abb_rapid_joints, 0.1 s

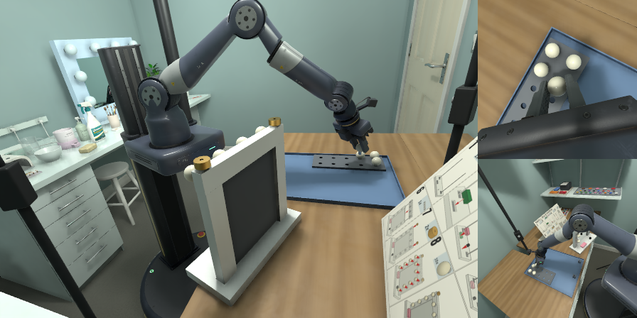R joints -33 66 62 34 31 -63, 578 410 83, 18 46 -87, 94 -35 1, 28. Torso joints 580. Base. Camera 843 -413 454, -66 62 -43, 72 68 -12
MoveAbsJ [-32.6,66.2,62.2,34.3,31.2,-63.3], vmax, fine, tool0;
g_MoveTo 27.6;
Set_torso [579.7];
Set_base [0.0,0.0,0.0];

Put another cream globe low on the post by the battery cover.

MoveAbsJ [-33.6,62.1,68.3,30.6,27.4,-66.5], vmax, fine, tool0;
g_MoveTo 0.0;
Set_base [0.1,0.0,0.0];
